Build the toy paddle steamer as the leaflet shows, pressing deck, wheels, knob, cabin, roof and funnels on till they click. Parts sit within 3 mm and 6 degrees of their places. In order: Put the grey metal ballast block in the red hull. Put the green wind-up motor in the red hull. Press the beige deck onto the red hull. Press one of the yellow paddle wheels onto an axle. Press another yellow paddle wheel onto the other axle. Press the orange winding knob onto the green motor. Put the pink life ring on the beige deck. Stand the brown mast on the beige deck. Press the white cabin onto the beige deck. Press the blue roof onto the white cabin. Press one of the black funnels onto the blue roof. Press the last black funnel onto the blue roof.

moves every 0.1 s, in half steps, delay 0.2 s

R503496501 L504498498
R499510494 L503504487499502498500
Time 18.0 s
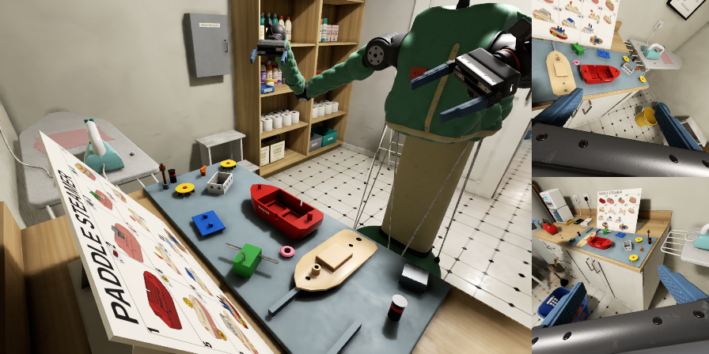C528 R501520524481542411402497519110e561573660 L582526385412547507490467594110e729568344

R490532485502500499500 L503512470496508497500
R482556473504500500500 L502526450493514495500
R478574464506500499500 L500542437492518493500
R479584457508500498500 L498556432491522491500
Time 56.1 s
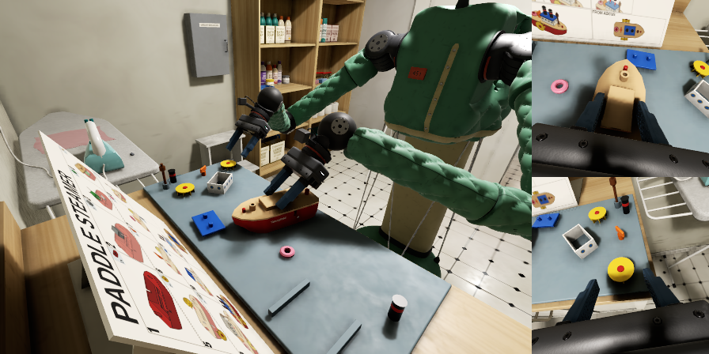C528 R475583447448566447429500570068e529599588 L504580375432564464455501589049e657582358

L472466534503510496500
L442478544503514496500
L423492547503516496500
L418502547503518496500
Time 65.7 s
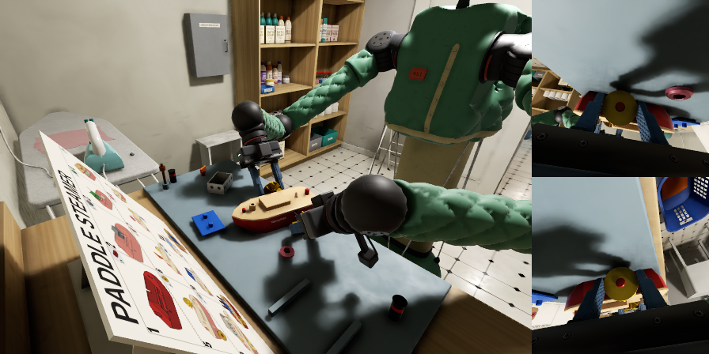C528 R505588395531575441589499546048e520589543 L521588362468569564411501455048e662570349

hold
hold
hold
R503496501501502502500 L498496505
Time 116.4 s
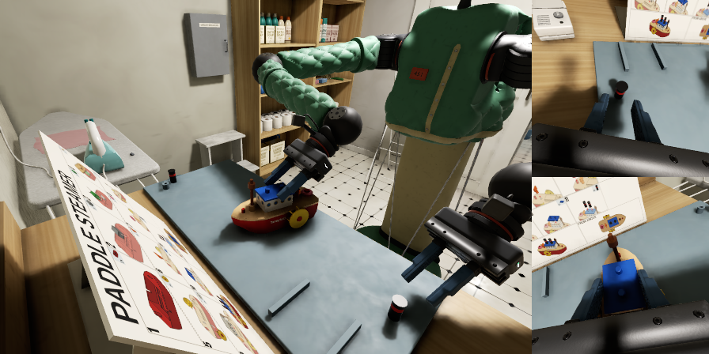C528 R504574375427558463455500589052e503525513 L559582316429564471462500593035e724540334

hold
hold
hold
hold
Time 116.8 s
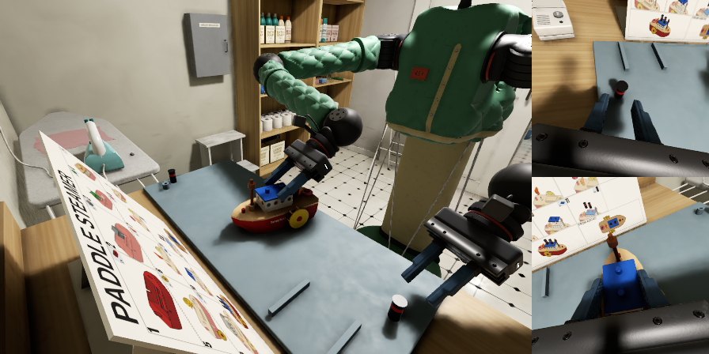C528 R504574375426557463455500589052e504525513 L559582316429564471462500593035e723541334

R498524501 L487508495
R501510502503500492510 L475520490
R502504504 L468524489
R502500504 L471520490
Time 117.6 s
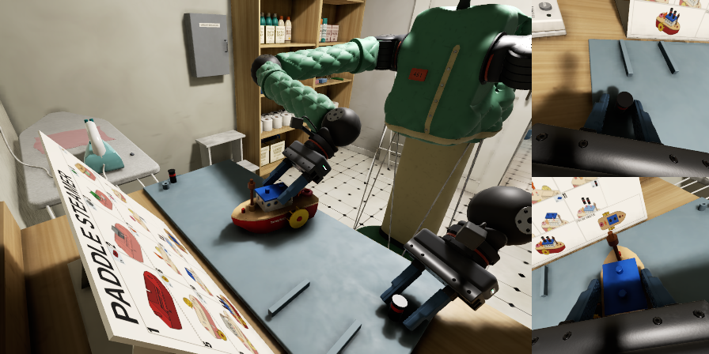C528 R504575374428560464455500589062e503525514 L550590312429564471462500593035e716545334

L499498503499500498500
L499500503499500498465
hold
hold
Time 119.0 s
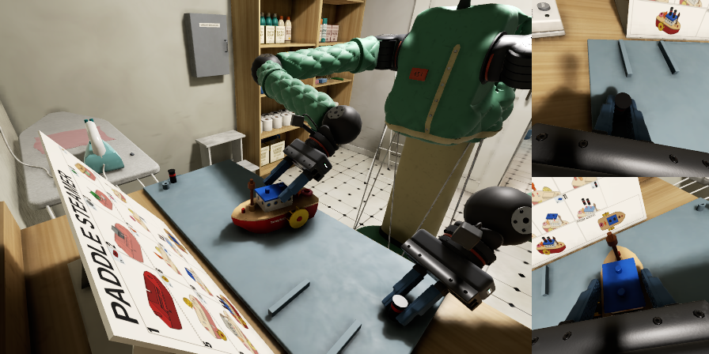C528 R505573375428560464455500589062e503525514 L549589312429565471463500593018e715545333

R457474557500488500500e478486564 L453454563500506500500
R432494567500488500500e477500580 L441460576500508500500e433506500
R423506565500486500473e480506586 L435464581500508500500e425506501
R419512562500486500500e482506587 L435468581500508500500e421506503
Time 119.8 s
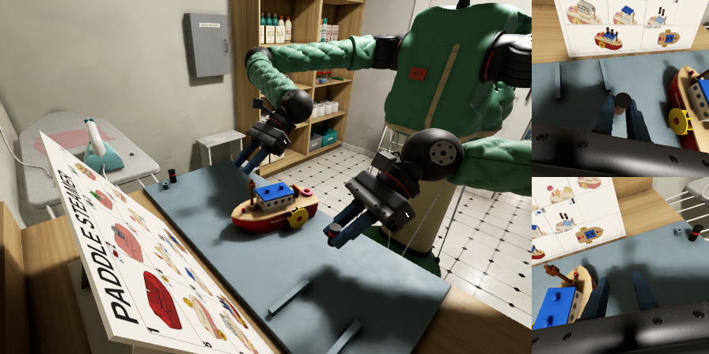C528 R480571398436560451439500579035e495520549 L525574341427565479472500596018e691545333

R422514563500486500500e500506569 L436470583500508500500e412506516
R422514563500486500500e500504564 L436472583500508500500e411504519
R417514563500486500500e503502561 L438472582500508500500e410504522
R422514558500486500500e503500552 L444476572500506500500e420506524
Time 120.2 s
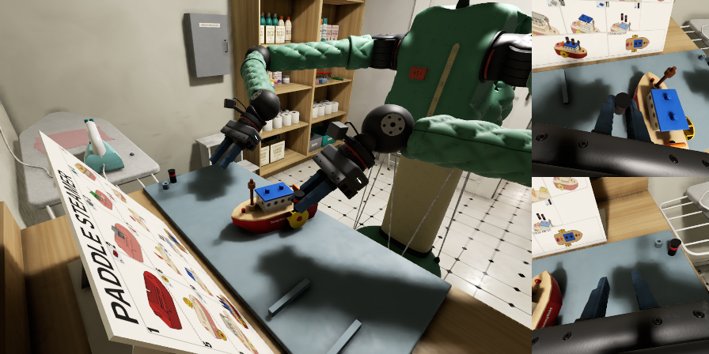C528 R465575410441560446432500573035e494520563 L513569356426565483478500598018e679545335

R422516558500486500500e503500543 L450484562501506502500e429506524
R428516549500486500500e503498530 L467500543
R439516534500488500500e502498513 L486514522500502500500
R456516515500492500500e498504487 L499512507500502500500
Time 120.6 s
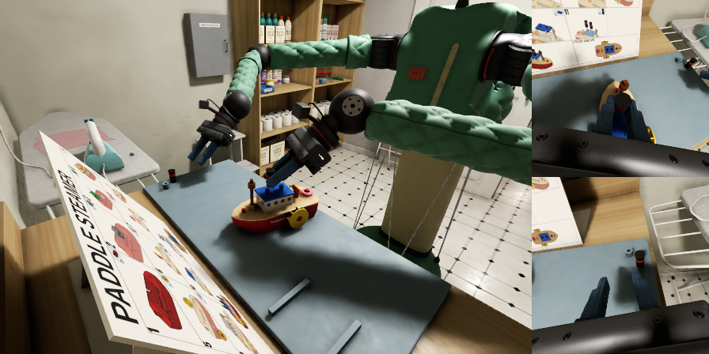C528 R445579424448560439424500565035e495518579 L500565372425565487482500598018e661545340

R470514499e497506477
R487508495500498500500 L504498498
hold
hold
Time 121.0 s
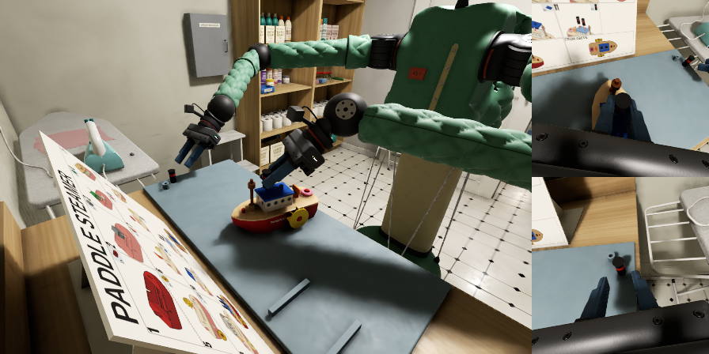C528 R437583425451560437421500561035e496518580 L499568373425565488483500599018e660546340

R504496500
hold
hold
R505498497 L505498497
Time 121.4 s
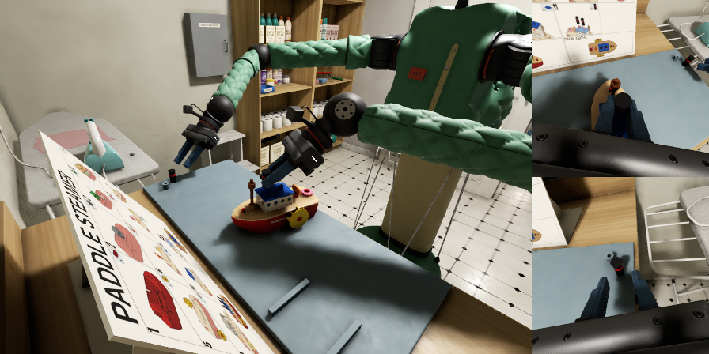C528 R437583425451560437421500561035e496518580 L499567373425565487483500599018e660546340

R506498495 L507498496
R506498495 L507496496
hold
hold
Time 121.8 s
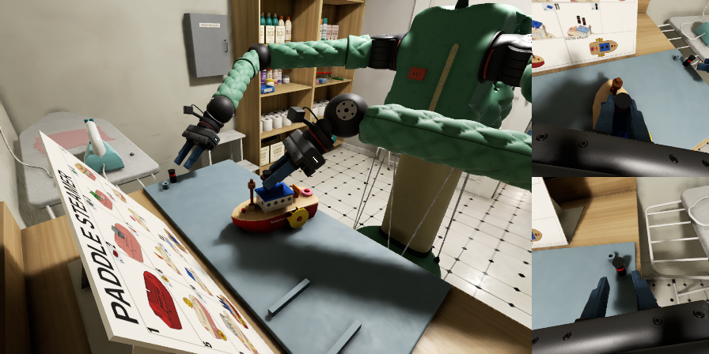C528 R437583424451560437421500561035e495519579 L500568372425565487483500599018e661546340

hold
L503498501
L504502503497500499500
L504504503
L503506501
L503508501
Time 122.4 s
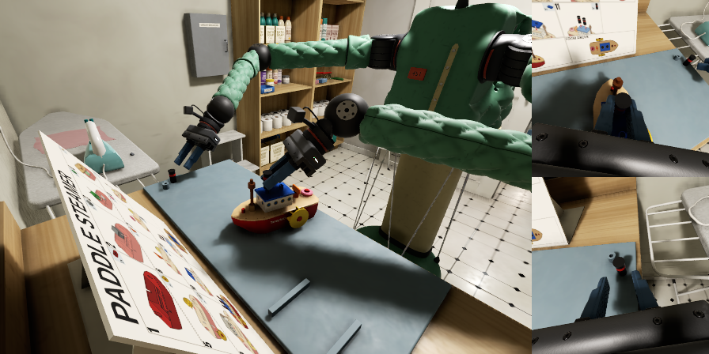C528 R437583425451560437421500561035e495519579 L500568372425565487483501599018e661546340

L503508501
L503508501
L503506501
hold
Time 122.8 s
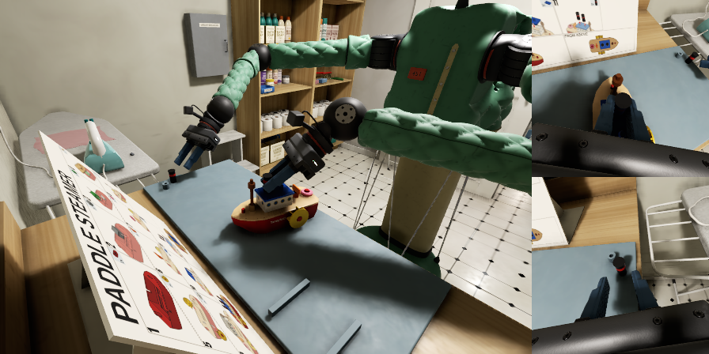C528 R437583424451560437421500561035e495519579 L500570373425565487483501599018e661547340

hold
L502508499
L502518499
L500526500
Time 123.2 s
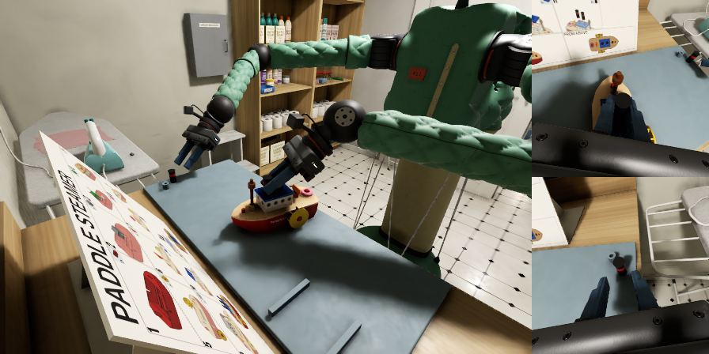C528 R437583425451560437421500561035e495519579 L500571373425565487483501599018e661548341

L499534498
L499538498
L499542498
L499544498
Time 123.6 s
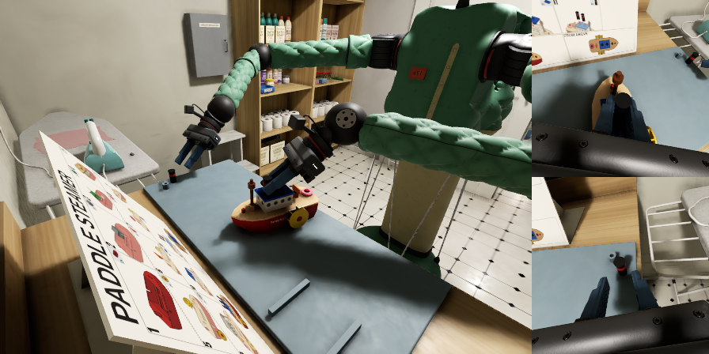C528 R438583425451560437421500561035e495519578 L500571373423563486483501599018e661550341

hold
hold
L502526499
L504510498e487490502
L504504500
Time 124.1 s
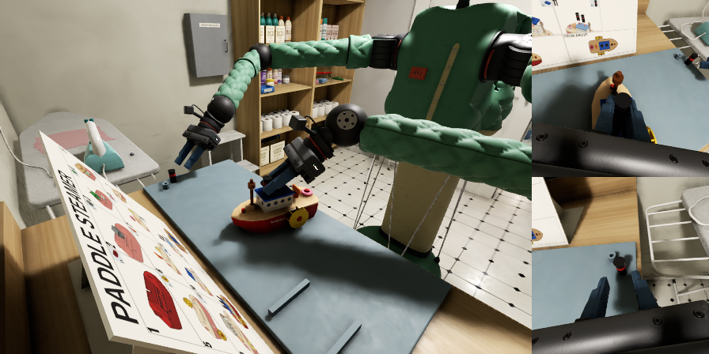C528 R438583425451560437421500561035e495519578 L500571373423562486483501599018e661550341

L504500500
L504496500
L504490500
hold
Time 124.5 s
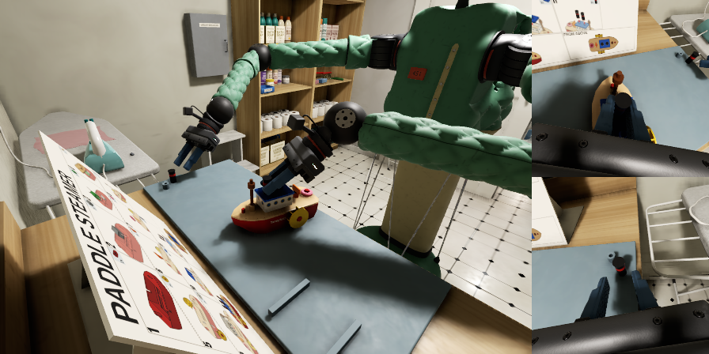C528 R437584424451560437421500561035e495519578 L500571373424564487483501599018e661548341

hold
hold
hold
hold
hold
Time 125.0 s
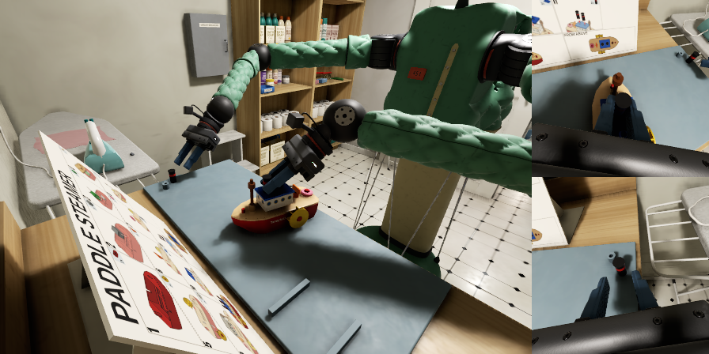C528 R437583425451560437421500561035e495518579 L500571373425565487483501599018e661547340

L504488500499500503500
L505482502498500505500
hold
L503494501
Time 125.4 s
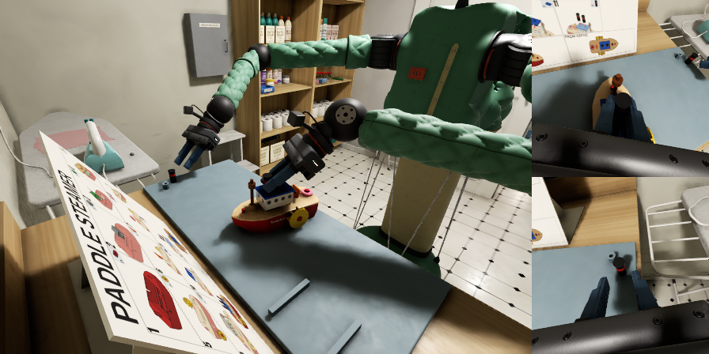C528 R437583424451560437421500561035e495518579 L500569373424563486483501599018e661547340

hold
hold
hold
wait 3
L504498503
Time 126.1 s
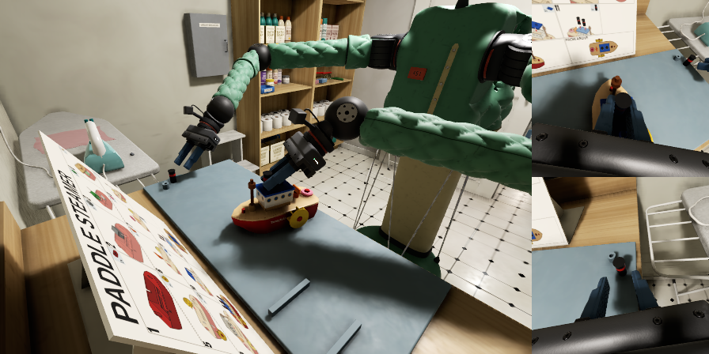C528 R437583424451560437421500561035e495518579 L500568373424563486483501599018e661547340

hold
L503496501
hold
L504498498
hold
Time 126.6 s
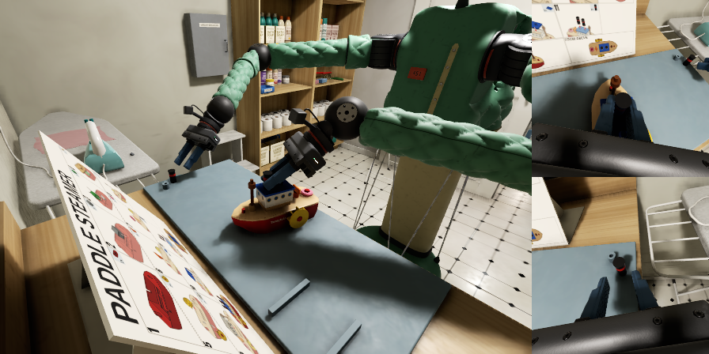C528 R437583425451560437421500561035e495518579 L500568373424563486483501599018e661547340

L503502496
L502504499
L503508501
L503508501500498500500
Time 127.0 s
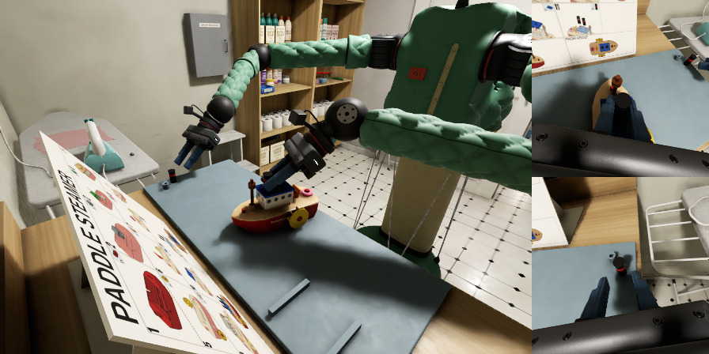C528 R437583425451560437421500561035e495518579 L500569373424563486483501599018e661548340

L504506498
hold
hold
hold
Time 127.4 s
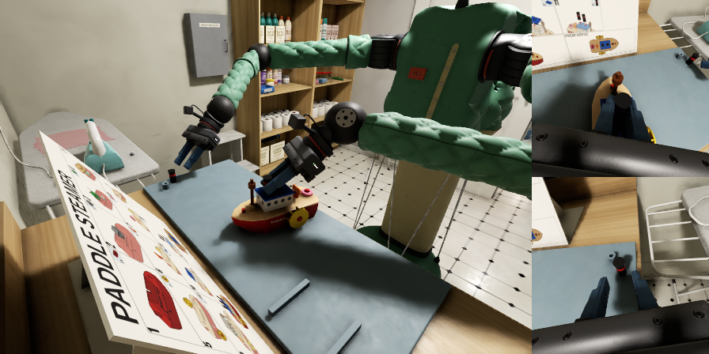C528 R437583425451560437421500561035e495518579 L500571373424563486482501598018e661549341

L503504501
L502508499
L502510499
L502512499501500497500
hold
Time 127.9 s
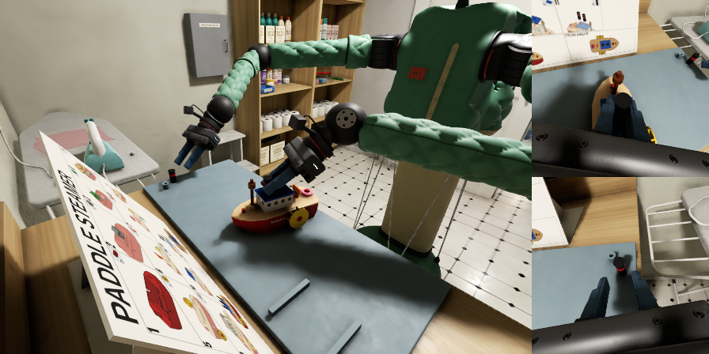C528 R437583425451560437421500561035e495519579 L500571373424563486482501598018e661549341

hold
L500516500
L500520500
L500522500
L500524500500500496500
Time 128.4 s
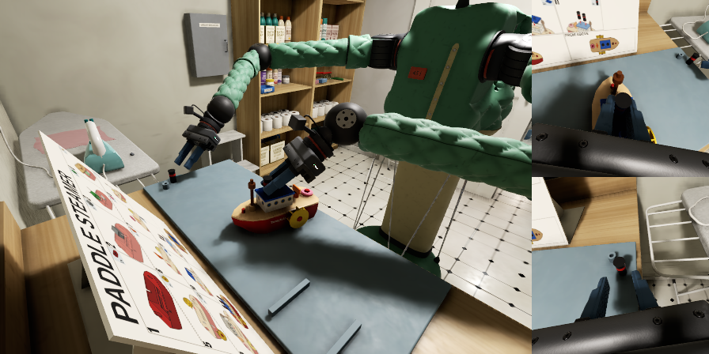C528 R438583425451560437421500561035e495519579 L500571373424563486482501598018e661549341

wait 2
L500530500
R502496499 L500532500
L500534500
L500534500501500493500
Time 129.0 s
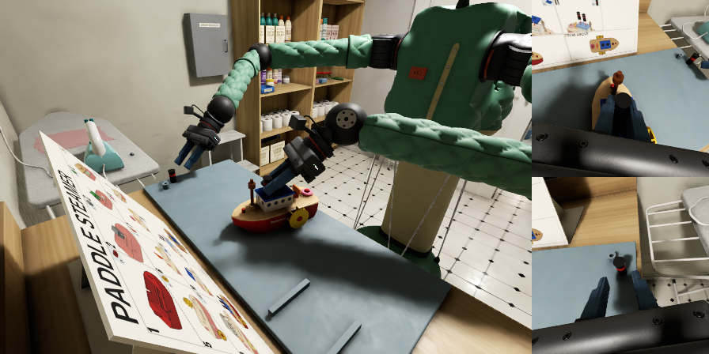C528 R438583425451560437421500561035e495519578 L500571373423563486482501598018e661550341

hold
hold
L500538500
L500542500
hold
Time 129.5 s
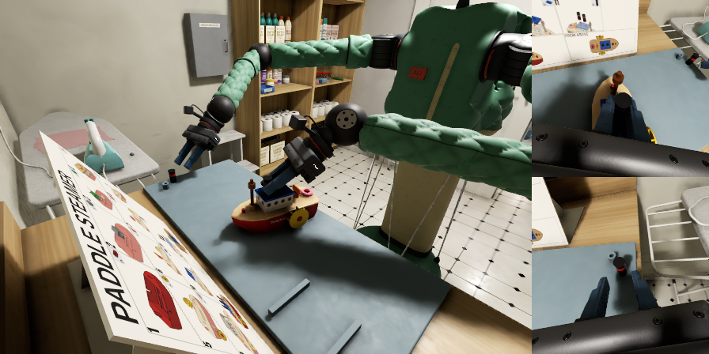C528 R437583425451560437421500561035e495519578 L500571373423562486482501598018e661550341

hold
hold
L499546498502500490500
L499550498
hold
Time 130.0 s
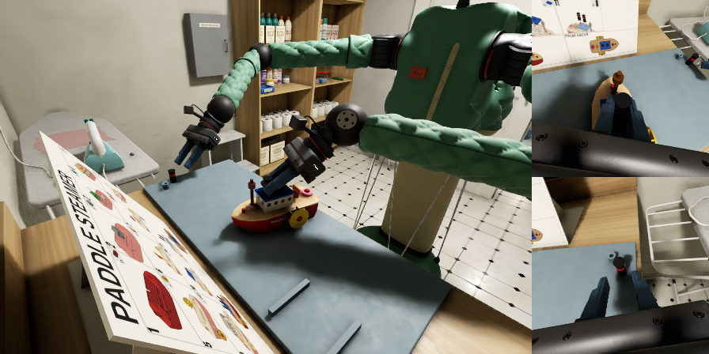C528 R437583425451560437421500561035e495519578 L500571373423562486482501598018e661550341

hold
hold
L500528500501500493500e488500503
L503510501500500496500e494496501
